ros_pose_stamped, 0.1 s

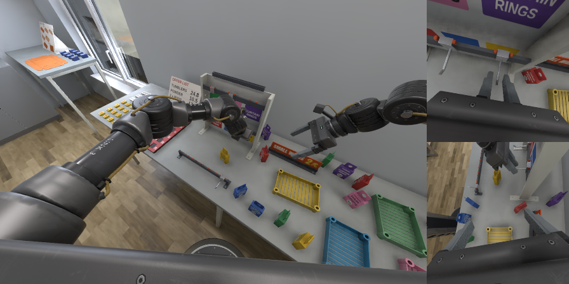R 504 -291 269, 15 56 -82, 97 -25 0, 110. L 647 -113 156, 50 -28 -82, -52 -85 -2, 22. Base. Camera 128 3 693, 65 4 -76, 6 -100 0
right_pose: {position: {x: 0.5037, y: -0.2906, z: 0.2688}, orientation: {x: -0.755, y: -0.582, z: -0.240, w: 0.183}}
right_gripper: {position: 0.1100}
left_pose: {position: {x: 0.6468, y: -0.1126, z: 0.1557}, orientation: {x: 0.918, y: -0.261, z: 0.290, w: 0.070}}
left_gripper: {position: 0.0217}
base: {forward: 0.0000, left: 0.0000, turn_left: 0.000}

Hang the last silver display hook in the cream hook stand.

right_pose: {position: {x: 0.5035, y: -0.2898, z: 0.2691}, orientation: {x: -0.754, y: -0.583, z: -0.239, w: 0.183}}
left_pose: {position: {x: 0.5967, y: -0.0841, z: 0.1595}, orientation: {x: 0.918, y: -0.261, z: 0.289, w: 0.071}}
base: {forward: -0.0001, left: 0.0000, turn_left: 0.000}
